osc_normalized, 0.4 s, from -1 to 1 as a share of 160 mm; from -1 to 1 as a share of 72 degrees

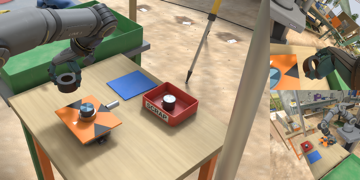R 439 185 106, 0 0 -100, -81 58 0, 49, tips 12 9 104, 18 70 105, 3 71 105. Base. Camera 332 -520 616, 32 72 -61, 92 -40 1

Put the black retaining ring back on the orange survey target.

[0.121, -0.385, 0.019, 0.003, 0.002, 0.483, 0.12, -0.007, -0.101, 0.025, 0.002, 0.064, 0.013, 0.004, 0.038, 0.007, 0.000, 0.000, 0.000]
